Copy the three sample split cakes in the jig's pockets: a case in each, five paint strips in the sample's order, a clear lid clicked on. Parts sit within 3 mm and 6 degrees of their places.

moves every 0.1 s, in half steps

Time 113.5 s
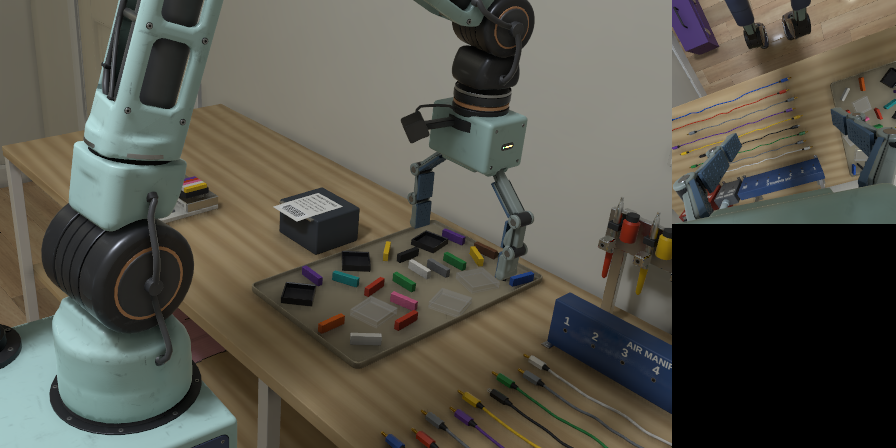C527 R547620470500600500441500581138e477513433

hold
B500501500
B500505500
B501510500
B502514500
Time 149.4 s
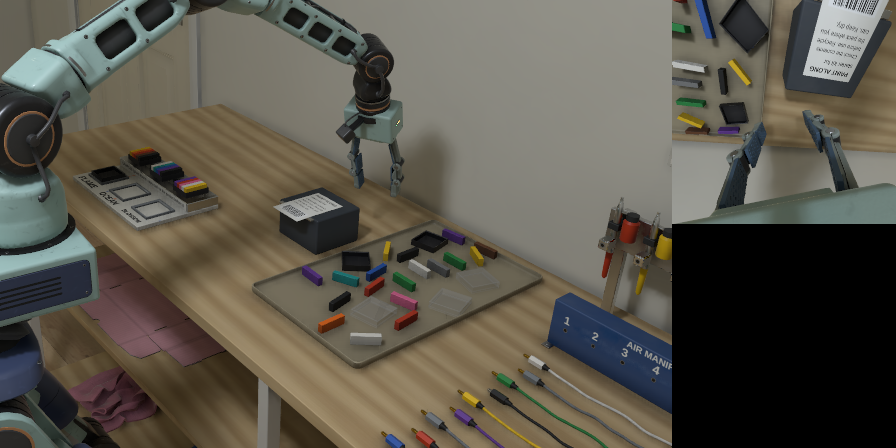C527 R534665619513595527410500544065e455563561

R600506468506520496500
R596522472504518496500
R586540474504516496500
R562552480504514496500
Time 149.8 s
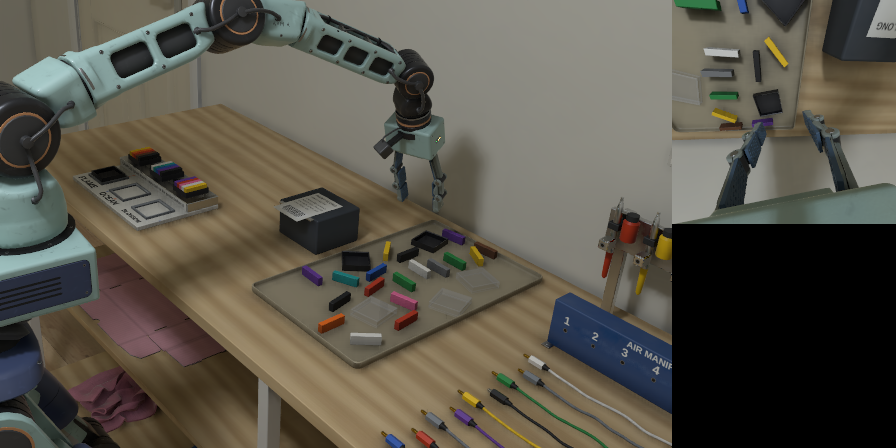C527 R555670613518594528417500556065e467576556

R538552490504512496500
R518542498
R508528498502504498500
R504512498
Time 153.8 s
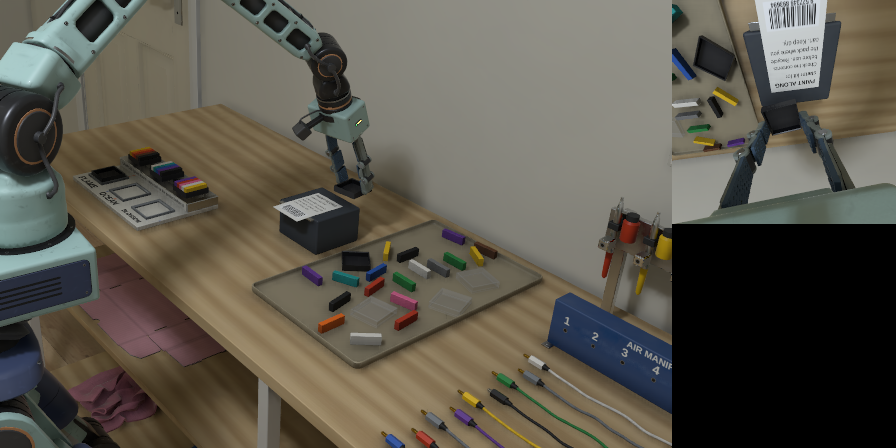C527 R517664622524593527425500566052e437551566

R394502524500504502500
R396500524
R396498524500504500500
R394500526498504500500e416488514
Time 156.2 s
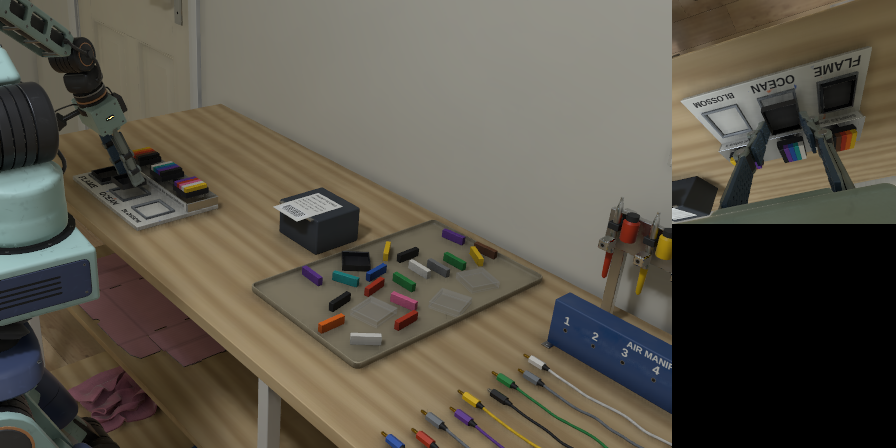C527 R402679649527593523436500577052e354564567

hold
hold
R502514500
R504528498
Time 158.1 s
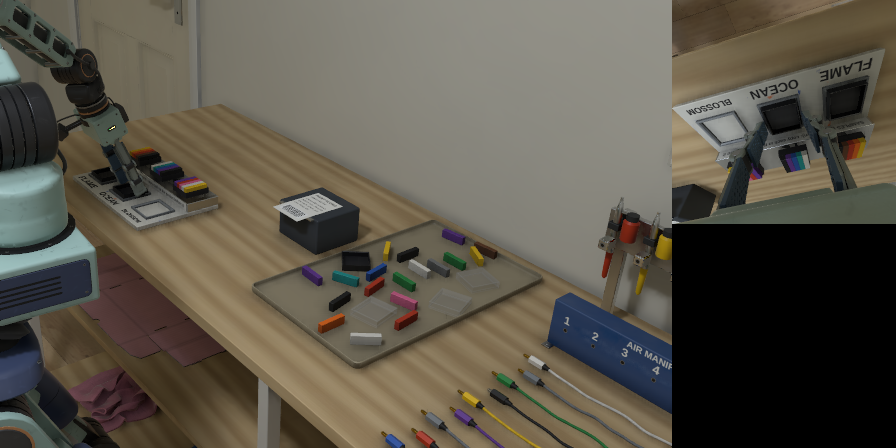C527 R403684649527594523436500577060e355566568

R500458500500498500500
R504442496500494500500
R520426490500492500500
R534420484498488502500
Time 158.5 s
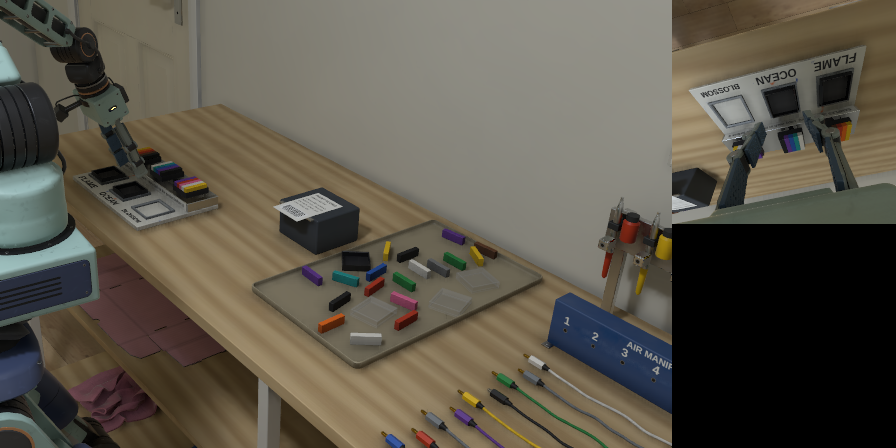C527 R404672648526593524433500574065e356558564

R556430472496486502500
R576448462498486502500
R588470456498486502500e566442490
R592486454496486502500
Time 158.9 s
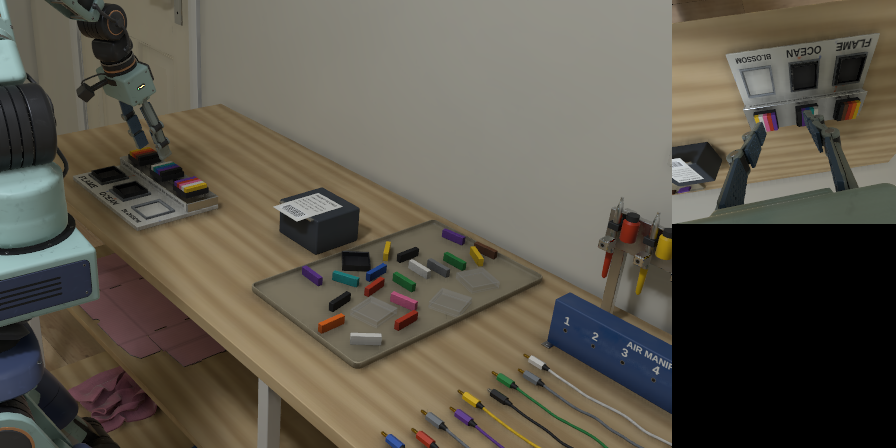C527 R419660640522594526425499566065e369542560

R594498452496484500500
R596500452498484500500
R594498452498484502500
R594498452496482502500
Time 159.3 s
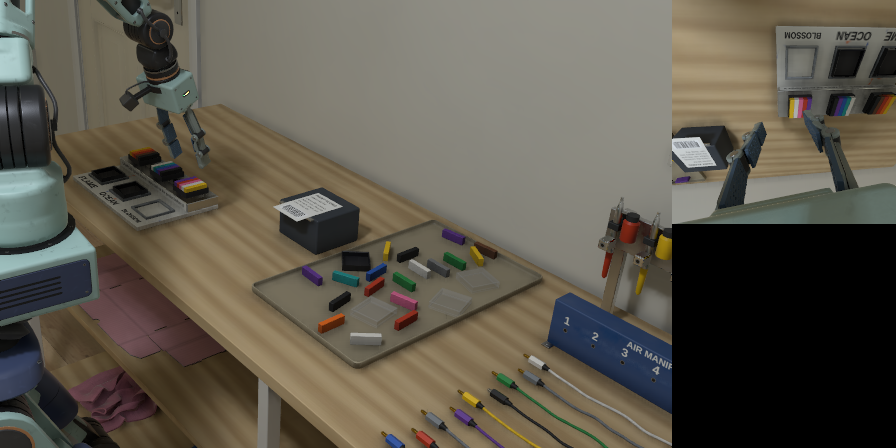C527 R440659629518595526417500556065e389534559

R594500452496482502500
R592500454496482502500e582488490
R594500454496482500500e578492488
R594500452496482500500e578496486
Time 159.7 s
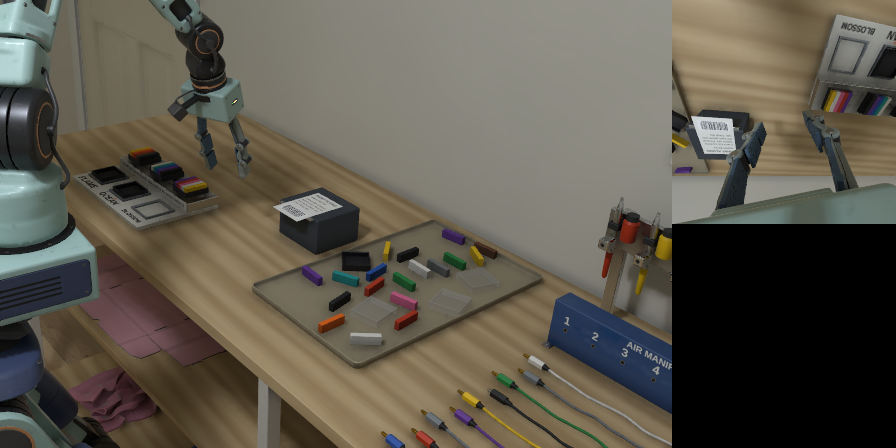C527 R460659619513596526410500544065e408530556

R596500450496482502500e576500484
R594500452498482502500e574504486
R592500452498482502500
R594500452496480500500
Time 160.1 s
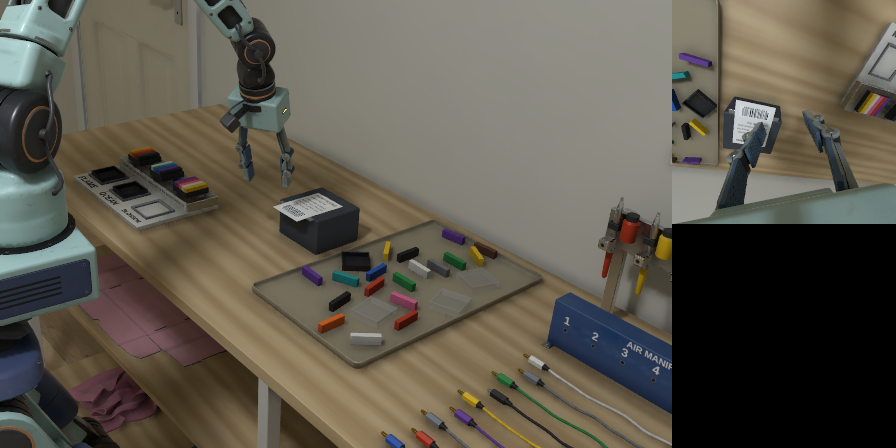C527 R480659608508596525405499531065e424531552

R596500452496482500500
R594500452496484500500
R594500450496482500500
R594500452498482500500
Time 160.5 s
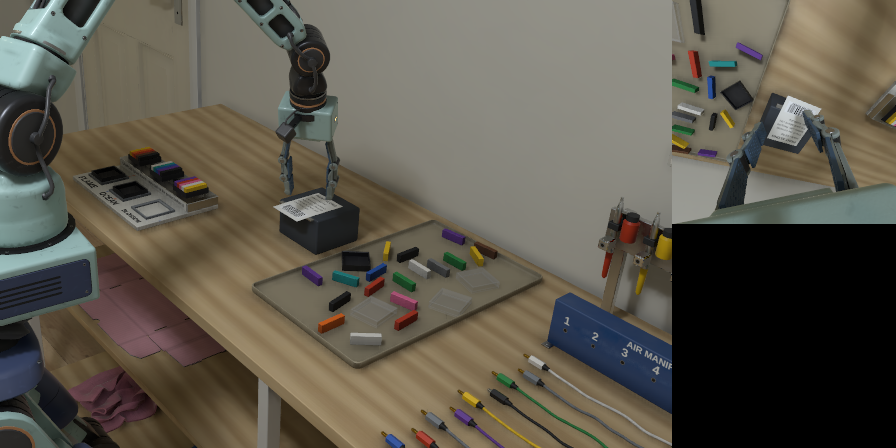C527 R501659597504597523401500517065e439535549

R594502452498484500500e558530490
R590510454498486498500
R568542468498486498500
R542576478498486500500
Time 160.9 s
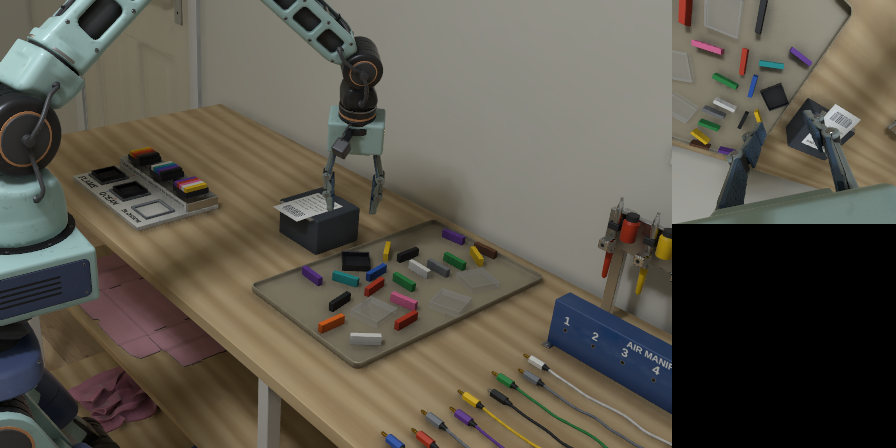C527 R519663587501598522400500505065e452543547

R520584490498490500500
R510568496498492498500
R504546498
R500528500500498498500
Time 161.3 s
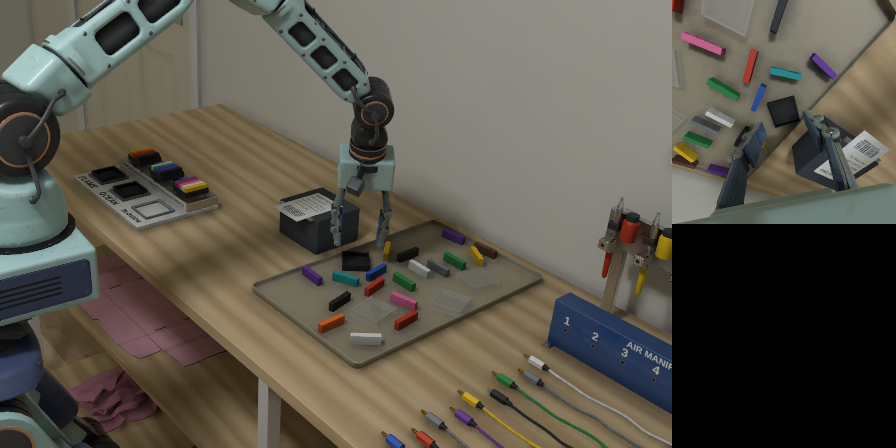C527 R522678586499598520400499498065e460553549

R500514500
hold
hold
hold
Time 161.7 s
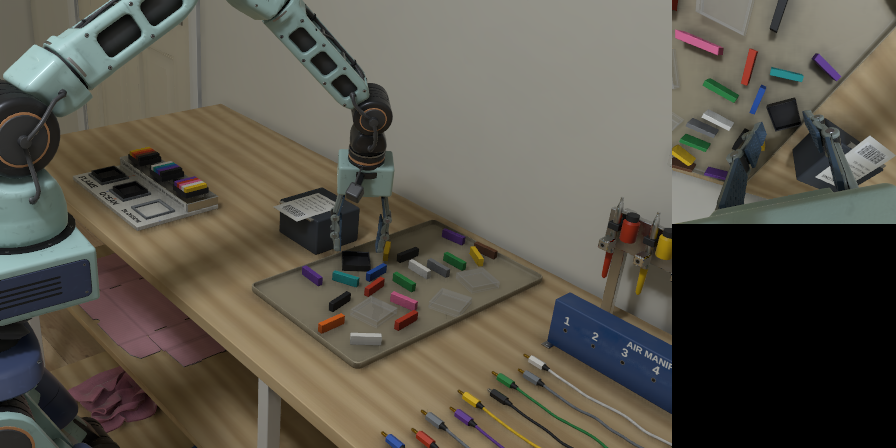C527 R522680586500598521400500498065e461553549

R498512502
R496526502
R498530500
R500524500
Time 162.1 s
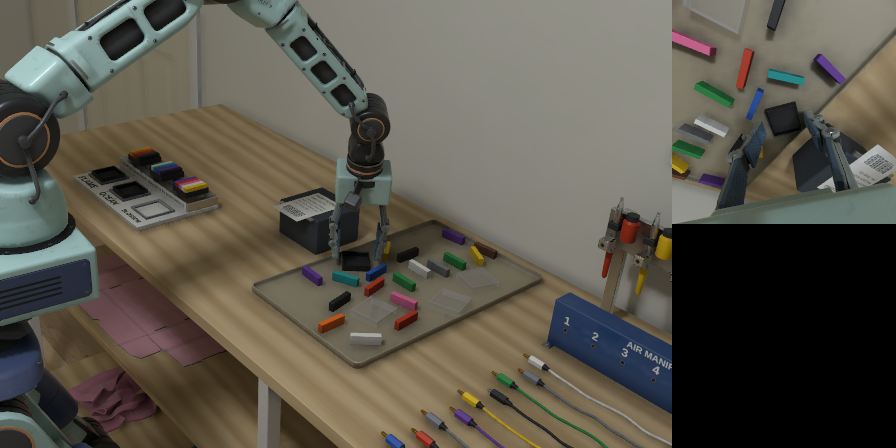C527 R522685586500598520400500498065e462556549

R500516500
R500510500
Re498504506
R500502500
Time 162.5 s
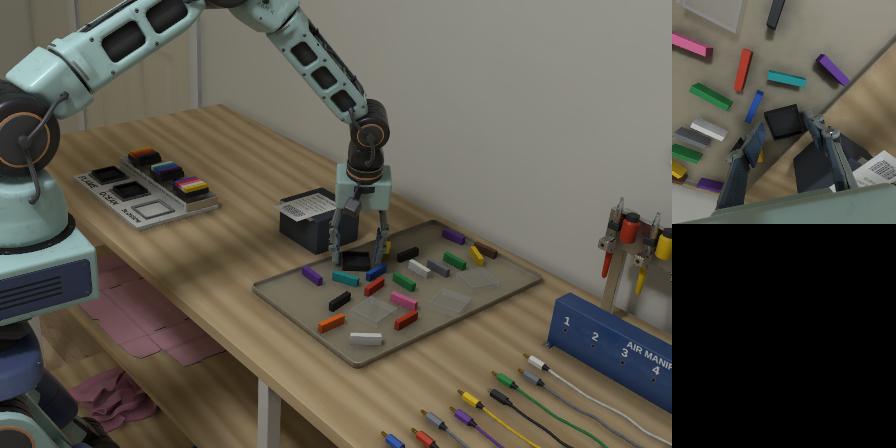C527 R522687586500598521400500498065e463557550

hold
hold
R500500500500500500482
hold
hold
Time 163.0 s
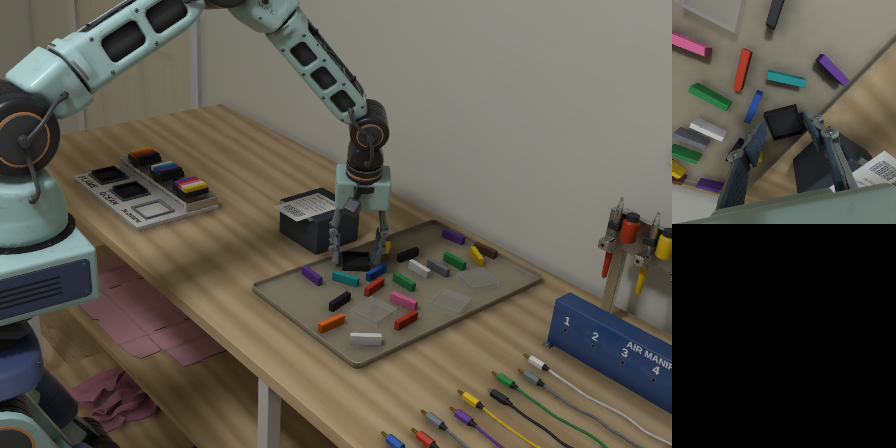C527 R522687586500598521400500498059e463558550

hold
hold
hold
R500500500500500500493
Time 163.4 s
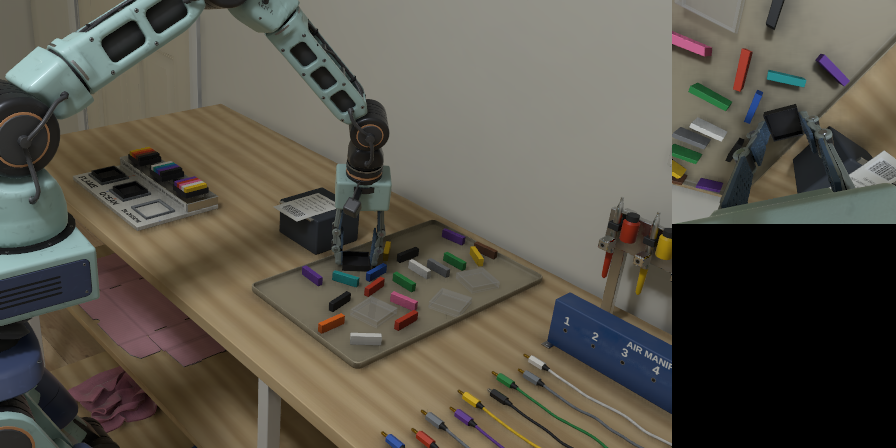C527 R522687586500598521400500498052e463558550

hold
R500500500500500500504
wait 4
R500492500
R500480500
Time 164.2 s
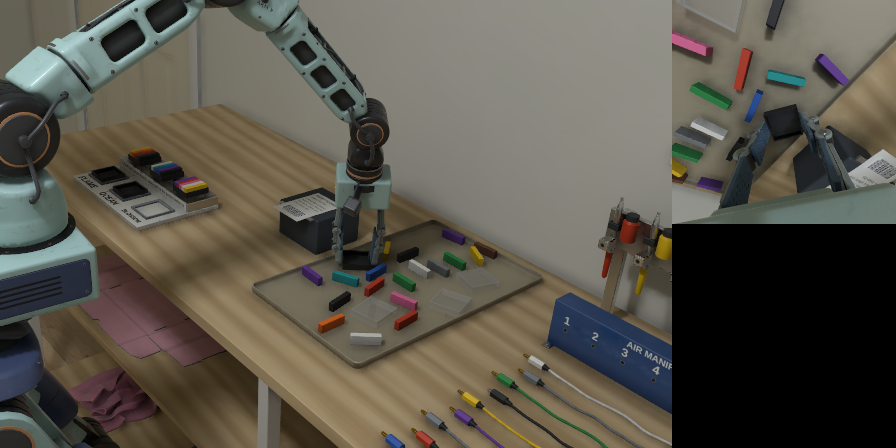C527 R522686586500598521400500498052e462557550

R500464500500502500500
R498450500500504500500
R496428502500508500500
R492414504500512502500
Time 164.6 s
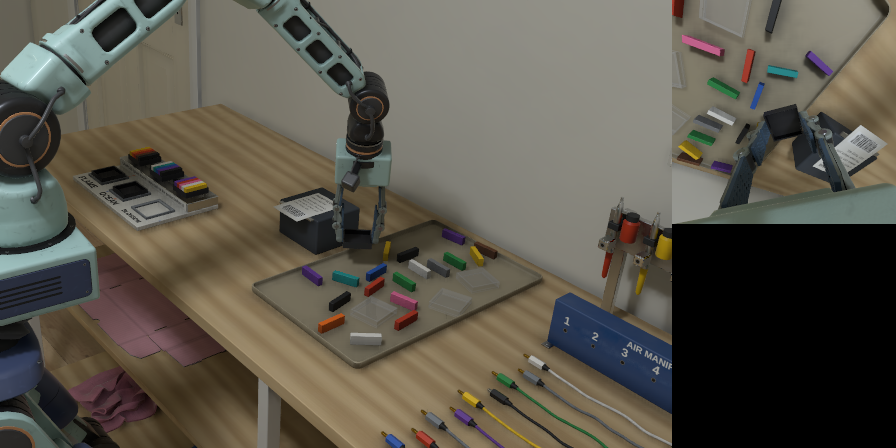C527 R521673586501598521400501503052e458550549

R480406508500514502500
R468406512500514500500e438444498
R444430522498516500500
R422458532498518502500
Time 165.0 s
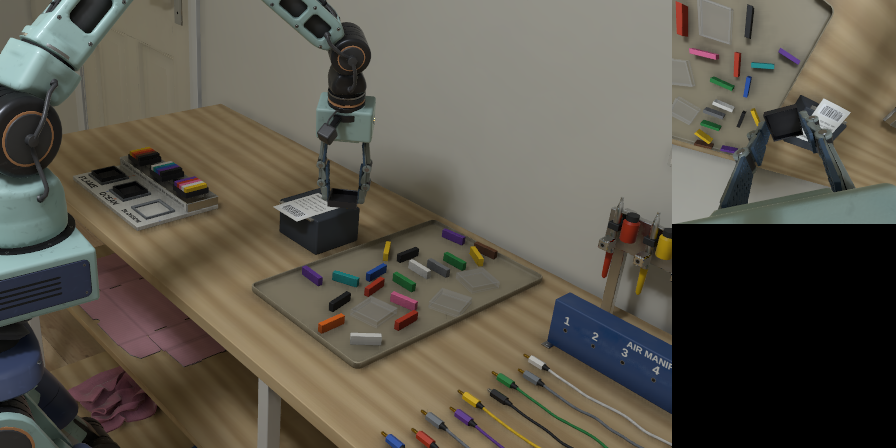C527 R512655590504598521401501515052e445538548

R410484536498518502500
R404496538500518502500
R402500540500518500500
R402500540500520500500
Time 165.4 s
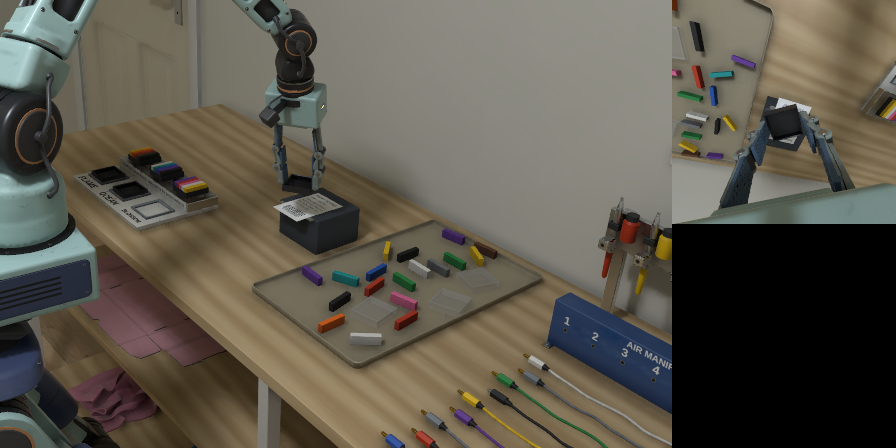C527 R491654599507598520404501529052e430531549

R402500538500520502500
R402500538500520502500
R402500538500520502500e424492512
R400500540500520500500e422496514
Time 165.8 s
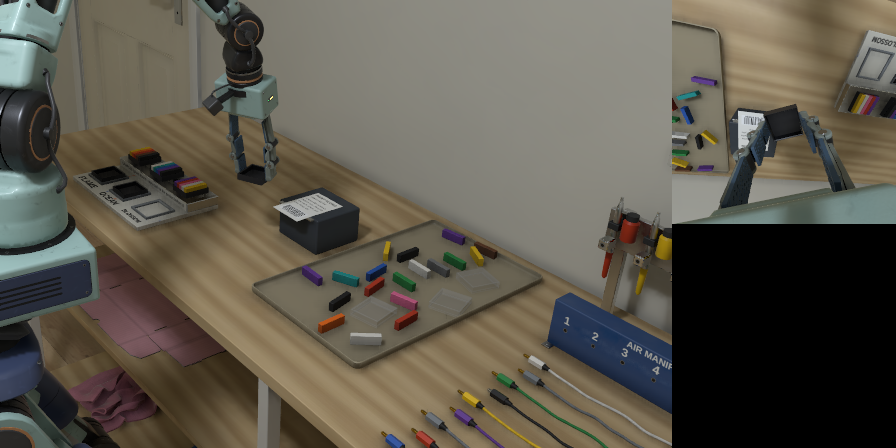C527 R470654607509598519410500544052e415528552

R400500540500520500500e426498510
R402500538500520500500
R402502538500518502500
R402502538500518502500
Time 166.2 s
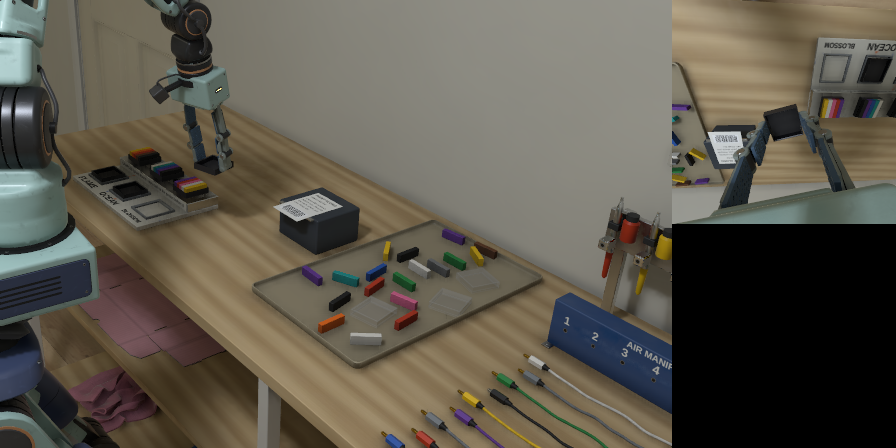C527 R448654616512598517418500557052e399528553

R402500540500518500500
R402504538500518500500
R408522536500518500500
R416544534500518500500e434542526
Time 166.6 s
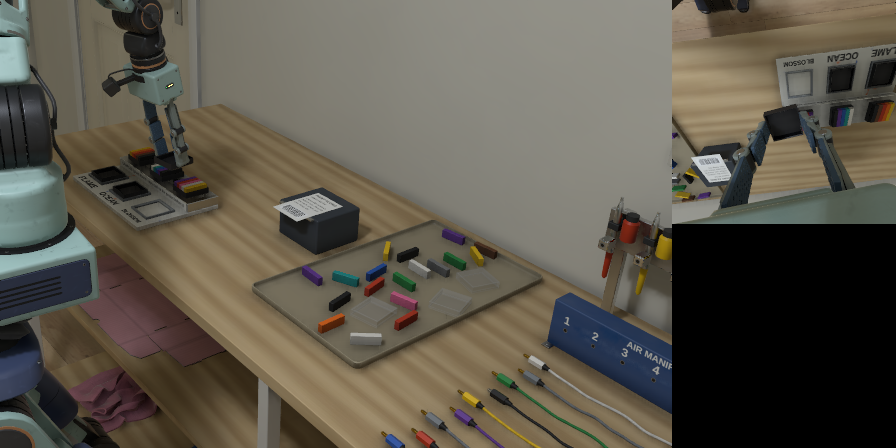C527 R427657625515598515426501568052e383532556

R434568528500516502500e446552536
R452584520502514502500e464556540
R472580512502512502500e482550536
R484564506502510500500e492538528
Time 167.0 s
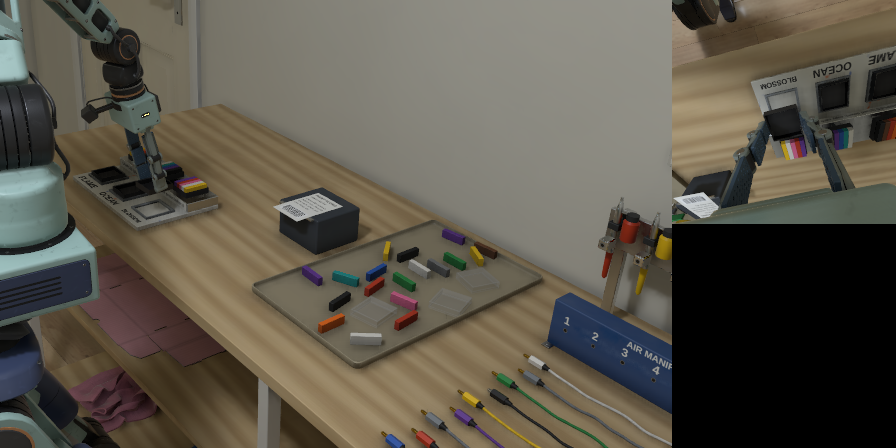C527 R418674629516598513434500575052e374544564

R492546502500506500500
R496530500
R500514500502502502500
hold
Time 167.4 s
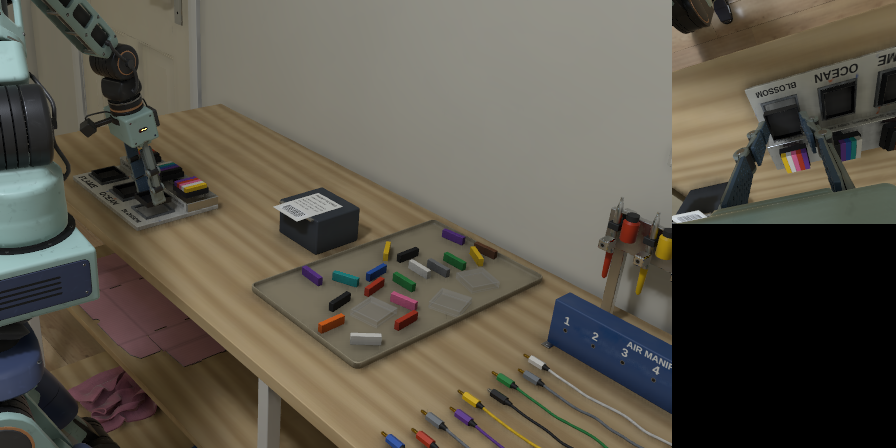C527 R417680629516598514436499577052e374548567

R500500500500500500500
hold
R500502500
R500514498
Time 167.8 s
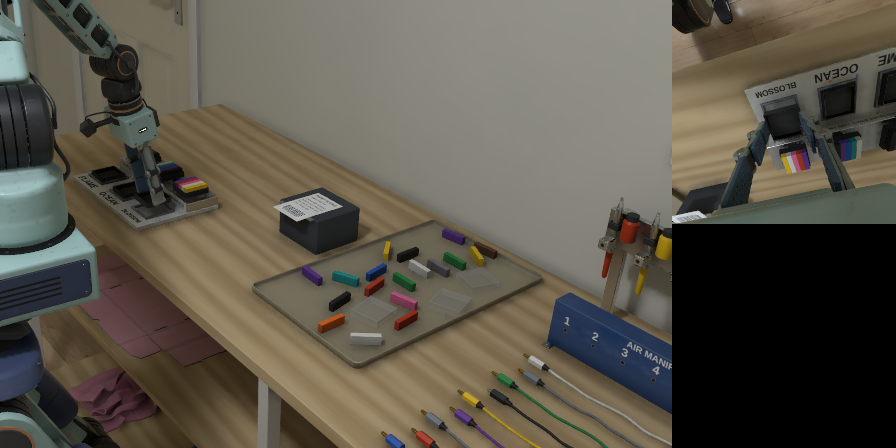C527 R417680629516598513436500577052e374548567

R500524498
R500524500
R498516502
R498508500
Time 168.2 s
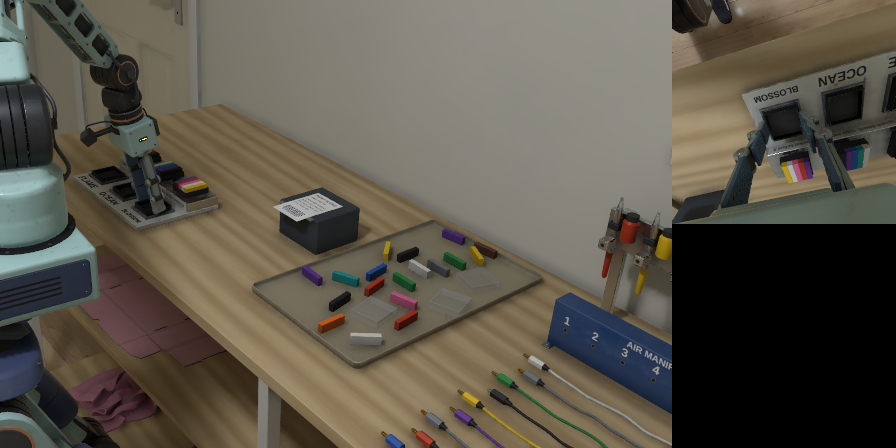C527 R417685629516598513436500577052e374551569

R500504500
hold
hold
R500500500500500500510
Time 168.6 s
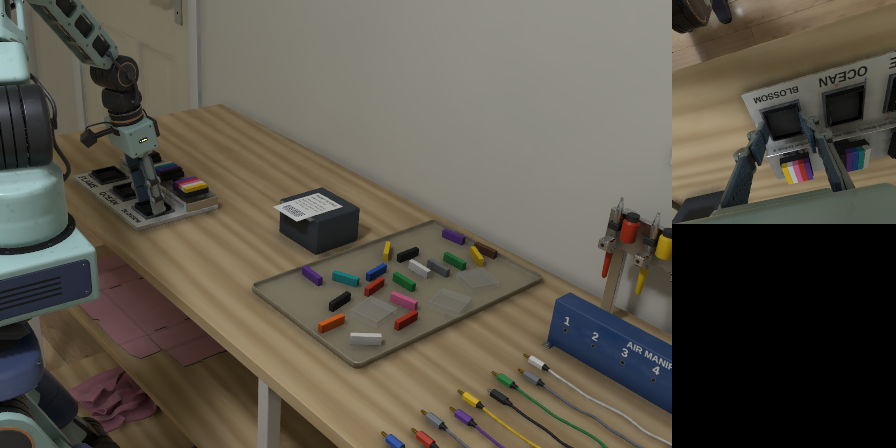C527 R417685629516598513436500577052e374551570

R500500500500500500508
hold
hold
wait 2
R500488500
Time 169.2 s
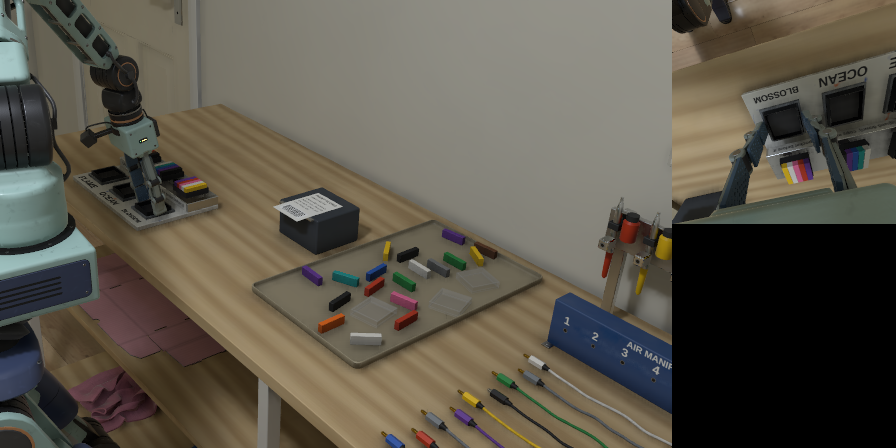C527 R417685629516598513436500577060e374551570

R500474500
R504458496500494500500
R510446492498486500500
R532438476498478502500
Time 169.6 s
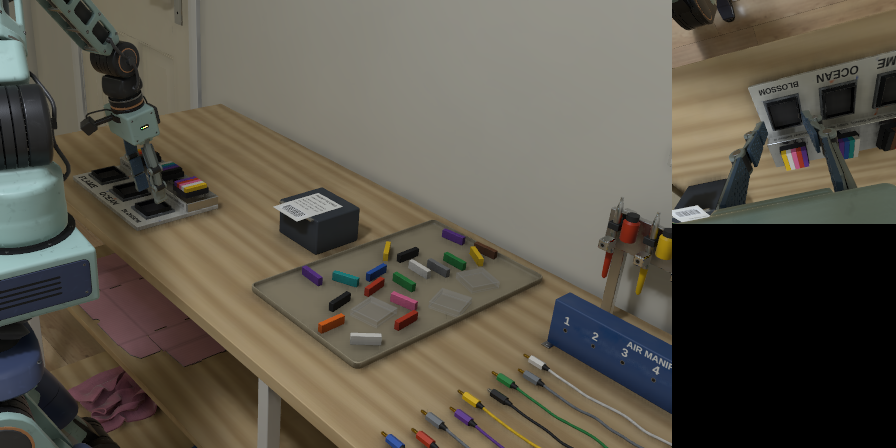C527 R418676628515598514432500574060e376545566

R554442458496470502500
R572460446496466502500
R576480442496466502500e580458476
R576492442496466502500e580470480
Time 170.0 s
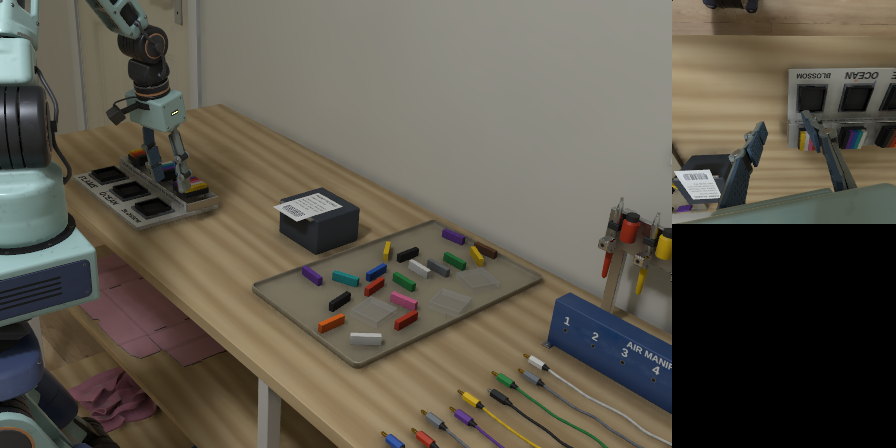C527 R430668619511598515418500557060e391533559

R574498442494464502500e580478482
R572500444494464502500e576484482
R570500446496464502500e572488482
R568500446496464502500e568490480
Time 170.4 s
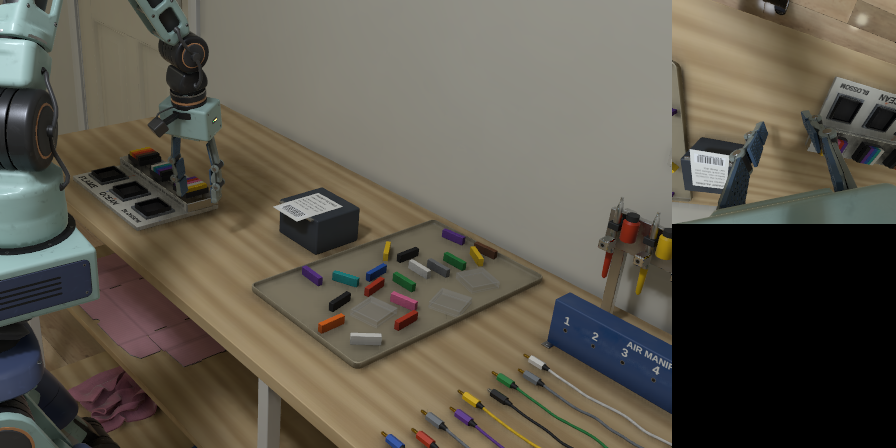C527 R446667606505599514406500533060e408529554

R568500448494464500500
R566500450494464500500
R566500450496464500500
R566500450496466500500
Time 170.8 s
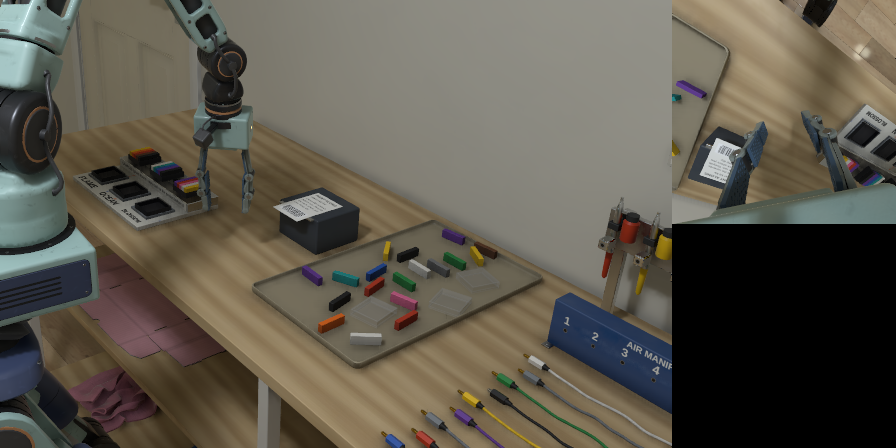C527 R462667593500599511400500503060e422528549

R564500450496466498500
R564500450496464498500
R564500448494464498500
R566500448494466498500
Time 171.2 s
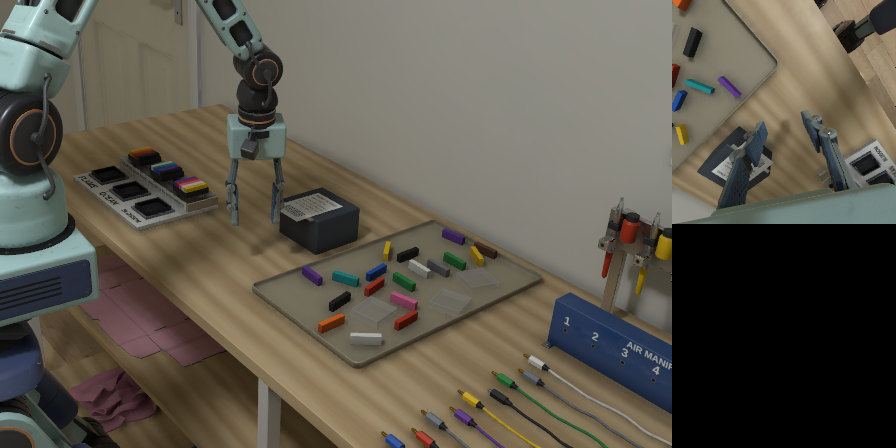C527 R476667581498600508403500475060e433528545

R566500448496466498500
R568502448496466498500e540510484
R570502446496464498500e538512486
R572500444496464498500
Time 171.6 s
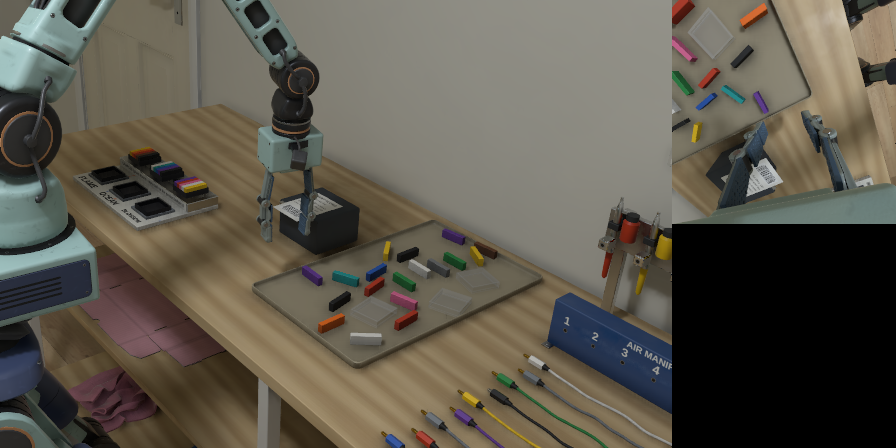C527 R491667570498600504413500450060e442530540

R574502440496464496500
R574514440496466496500
R572528442496466496500
R556542454498472496500
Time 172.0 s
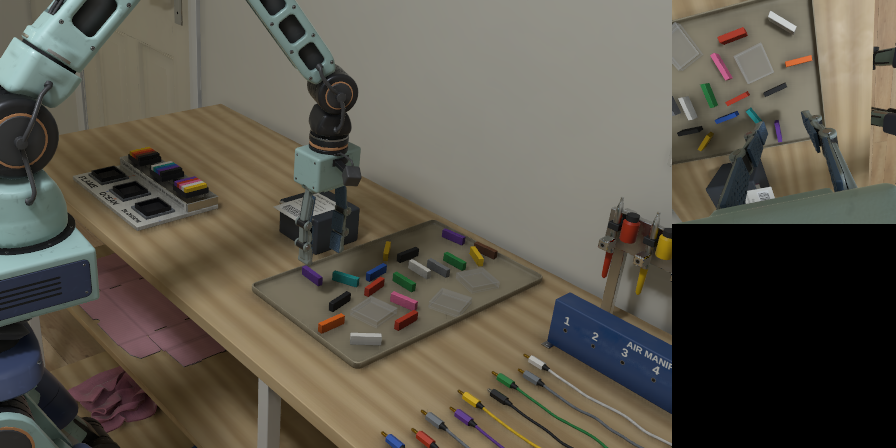C527 R507670557499600501430500429060e453535535

R538546470498478496500
R520540486498486498500
R510526496500492498500
R502512498
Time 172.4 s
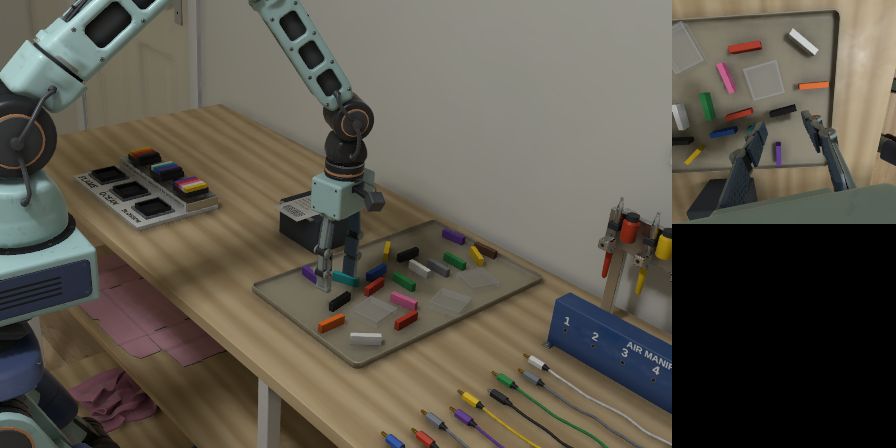C527 R513678552500600500439500421060e460541534

R498504498
hold
hold
R500514500
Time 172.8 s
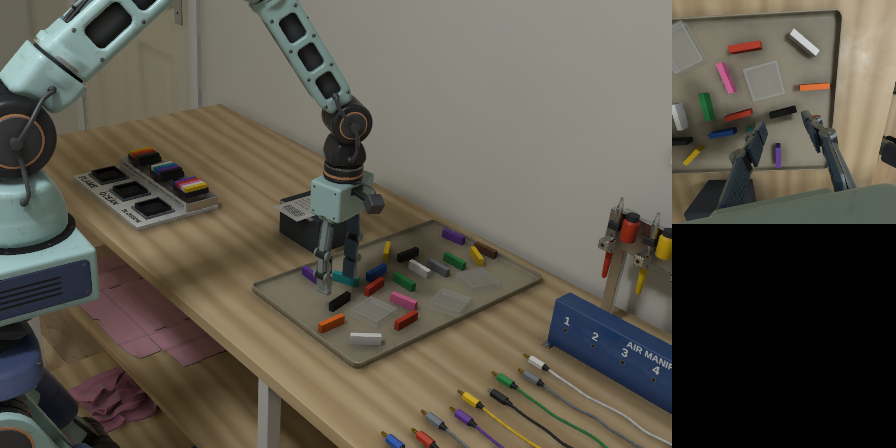C527 R512679552500600500439500421060e460541534

R500526500
R500528500
R500522500
R500516500
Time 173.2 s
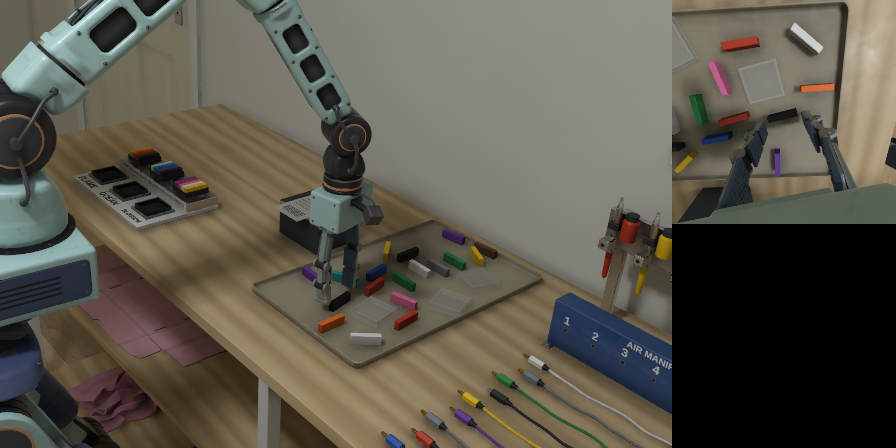C527 R512684552500600500439500421060e463544535

R500510502
hold
R500502500
R500502500500500500486
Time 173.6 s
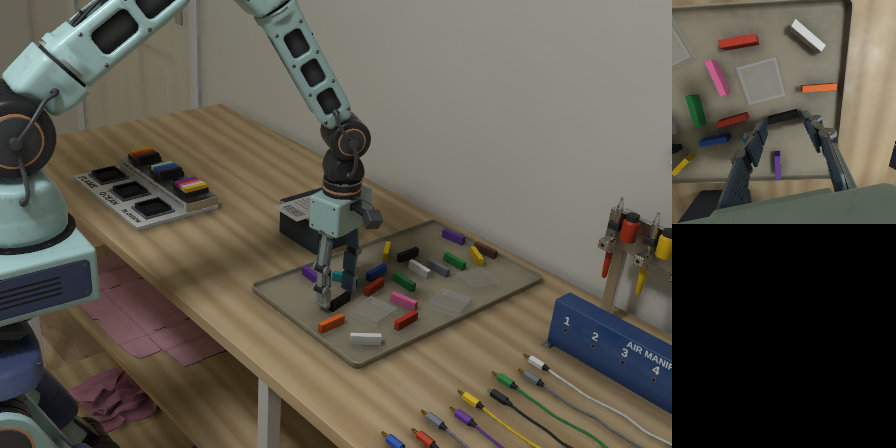C527 R512686552500600500439500421060e463545535

hold
hold
hold
hold
hold
